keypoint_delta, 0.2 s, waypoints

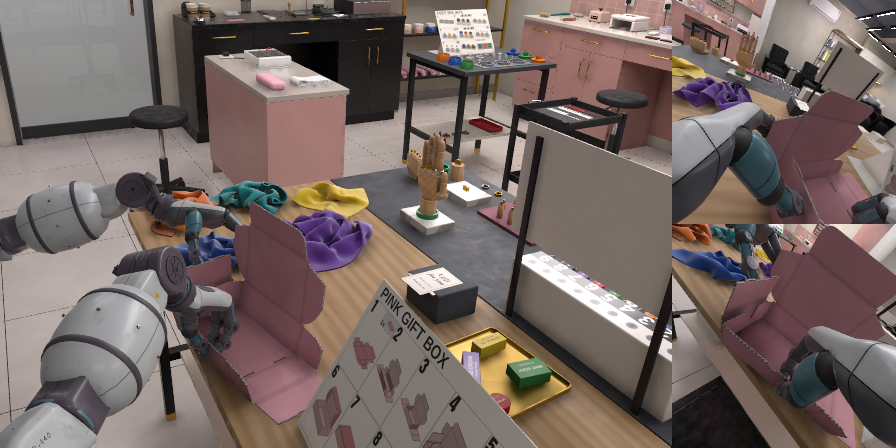R -224 747 976, 0 100 0, 64 0 77, 0, tips 23 51 151, 29 70 153, 5 66 152. L -220 669 1198, 48 54 -69, -82 0 -58, 105, tips 22 6 152, 30 -119 155, 6 -119 154. Base. Camera 794, 1 44 90, 100 -3 0

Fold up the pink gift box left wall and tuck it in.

R502507500498500498498500498t503531485i500482492m501491496 L501500501503500503493500494t500492501i500499500m500500500 B500500500
